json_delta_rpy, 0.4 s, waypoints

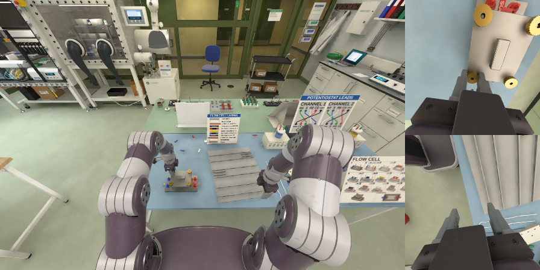R 335 -315 174, 1 0 -100, 100 0 1, 64. L 498 186 95, 0 0 -100, -100 4 0, 25. Base. Camera 26 -1 868, 72 -1 -69, -1 -100 0

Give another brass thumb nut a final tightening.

{"right": {"position": {"x": 0.0, "y": -0.2, "z": -0.1}}, "left": {"position": {"x": -0.7, "y": -1.3, "z": 1.2}, "rotation": {"roll": -0.1, "pitch": 0.0, "yaw": 0.0}, "grip": 0.38}, "base": {"forward": 0.0, "left": -0.1, "turn_left": 0.0}}
